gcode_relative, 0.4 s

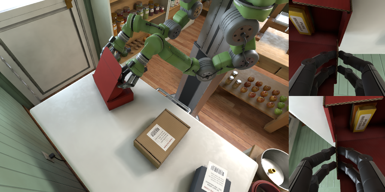R 572 -106 1049, 73 8 -68, -6 100 5, 0, tips 19 -8 147, 18 7 146, -18 8 146, -18 -7 146. L 546 96 1048, 72 12 -68, -22 97 -5, 0, tips 18 8 146, 18 -7 146, -18 -8 146, -18 8 146. Base. Camera 656 572 1623, -27 -52 -81, -92 39 5

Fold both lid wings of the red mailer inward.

T1 G91 G1 X-18.9 Y-4.4 Z-28.4 A-0.3 B-16.4 C2.3 S0.0
T2 G91 G1 X-19.8 Y0.3 Z-27.7 A5.3 B-15.8 C-3.1 S0.0
